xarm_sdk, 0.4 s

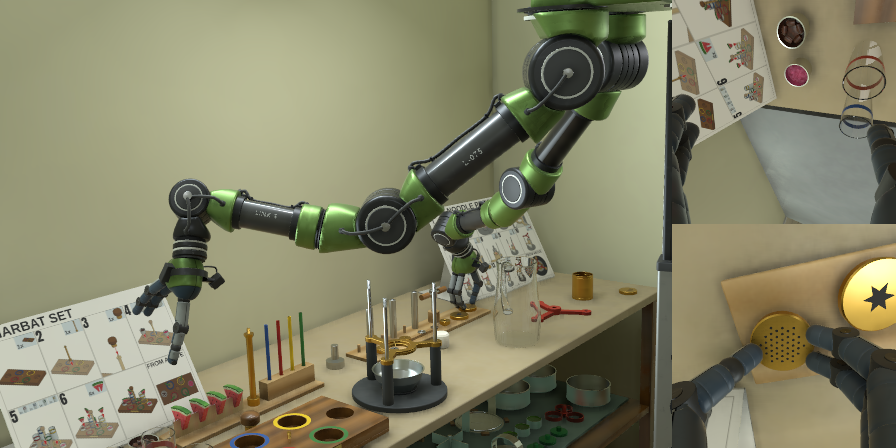R 524 -583 33, 0 0 -100, 38 92 0, 33, tips 0 -25 145, 12 25 147, -12 24 146. L 728 505 276, 47 14 -87, -80 49 -35, 126, tips 0 75 145, 12 -74 147, -12 -74 147. Base. Camera -223 1636 744, 45 -87 -20, -89 -45 -5
right.set_servo_cartesian([523.6, -582.8, 33.3, -179.7, -0.1, 157.5])
right.set_gripper_position(220)
right.move_thumb(0.0, -25.3, 144.5)
right.move_index(11.5, 25.0, 146.5)
right.move_middle(-11.5, 24.0, 146.2)
left.set_servo_cartesian([727.9, 505.4, 275.8, -158.1, 20.0, -113.7])
left.set_gripper_position(850)
left.move_thumb(0.0, 75.2, 145.4)
left.move_index(11.5, -74.1, 146.5)
left.move_middle(-11.5, -74.1, 146.5)
base.move(0.0, 0.0, 0.0)

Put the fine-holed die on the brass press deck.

right.set_servo_cartesian([522.8, -581.8, 61.2, -179.8, -0.3, 159.2])
right.set_gripper_position(121)
right.move_thumb(0.0, -10.2, 139.5)
right.move_index(11.5, 11.1, 142.5)
right.move_middle(-11.5, 11.1, 142.2)
left.set_servo_cartesian([728.4, 504.8, 275.9, -158.1, 20.1, -113.7])
